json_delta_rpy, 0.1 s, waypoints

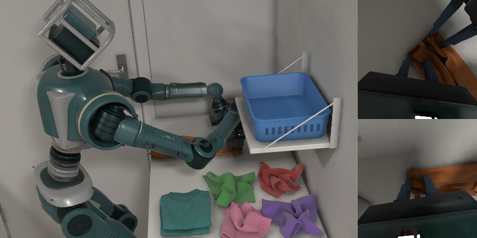R 586 -111 783, 12 29 -95, -93 38 -1, 32. L 618 -35 782, 5 -45 -89, -99 -14 1, 32. Base. Camera -361 -1506 1845, 40 78 -48, 87 -49 -8

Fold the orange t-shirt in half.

{"right": {"position": {"x": -0.1, "y": 0.1, "z": -7.9}, "rotation": {"roll": -0.1, "pitch": 0.4, "yaw": 0.3}}, "left": {"position": {"x": 0.0, "y": -0.2, "z": -6.9}}, "base": {"forward": 0.0, "left": 0.1, "turn_left": 0.0}}
